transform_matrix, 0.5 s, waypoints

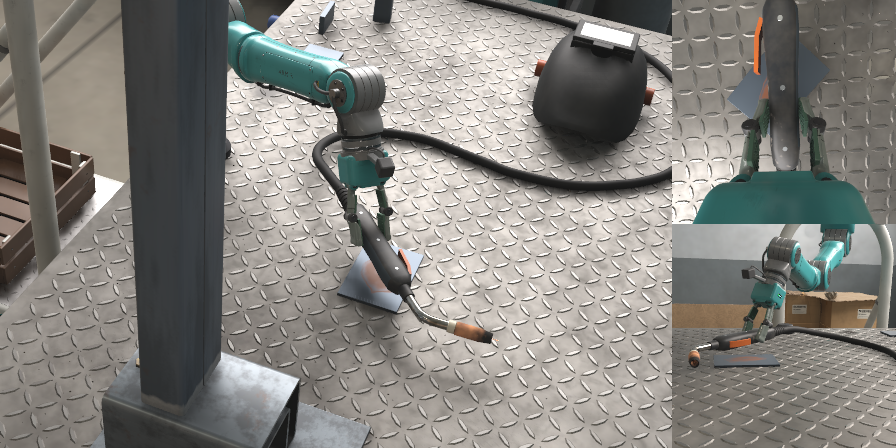R 1096 -478 981, 33 -37 -87, -73 -68 1, 36. Camera 1404 -1711 2038, -22 74 -64, 93 35 9
matrix: 0.595 -0.732 0.331 1.096 -0.633 -0.681 -0.369 -0.478 0.495 0.010 -0.869 0.981; gripper: 0.036

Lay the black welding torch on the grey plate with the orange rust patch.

matrix: 0.585 -0.737 0.338 1.104 -0.636 -0.676 -0.372 -0.475 0.503 0.003 -0.864 0.975; gripper: 0.027
